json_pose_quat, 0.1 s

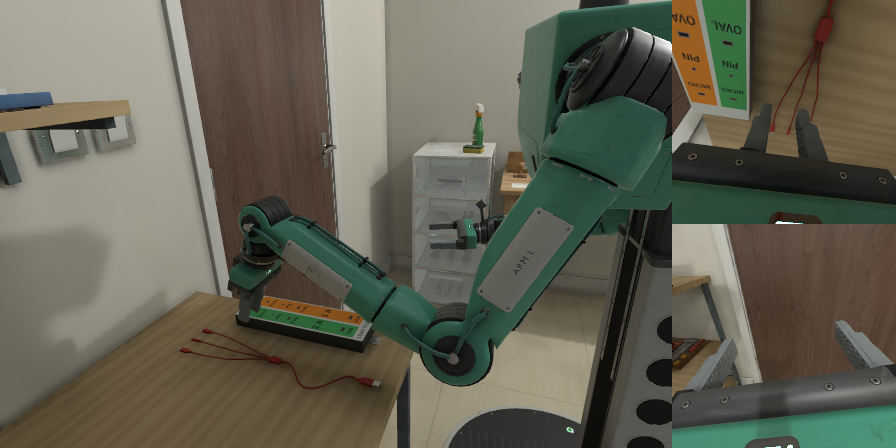R 330 -349 22, 99 9 -7, 9 -99 11, 110. L 655 232 86, 31 -4 -95, 13 99 0, 27. Base. Camera 276 839 517, 28 -89 -35, -96 -27 -6
{"right": {"position": [0.330, -0.349, 0.022], "rotation": [0.006, 0.728, 0.071, 0.682], "gripper": 0.110}, "left": {"position": [0.655, 0.232, 0.086], "rotation": [0.159, 0.063, 0.985, -0.008], "gripper": 0.027}, "base": [0.000, 0.000, 0.000]}

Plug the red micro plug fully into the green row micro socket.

{"left": {"position": [0.668, 0.230, 0.082], "rotation": [0.167, 0.063, 0.984, -0.009]}}
